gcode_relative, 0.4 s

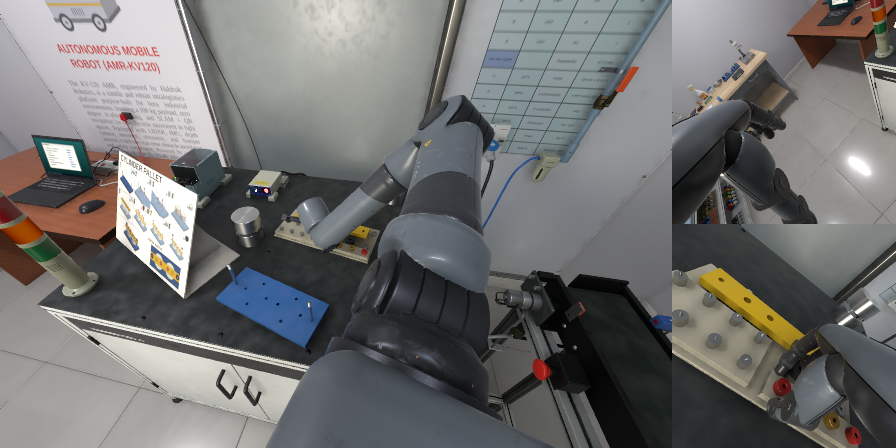R 376 -600 31, 0 -1 -100, 6 -100 1, 16, tips 17 25 123, 26 70 126, 6 44 70, -13 41 62. L 429 390 489, 0 0 -100, -100 0 0, 96, tips 17 13 122, 29 -106 123, 6 -107 125, -18 -107 121. Base. Head -64 41. Camera 88 -77 622, 33 -68 -66, -90 -44 0

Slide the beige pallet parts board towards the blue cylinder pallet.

T1 G91 G1 X-18.6 Y50.2 Z0.6 A-0.1 B0.0 C-2.7 S0.7
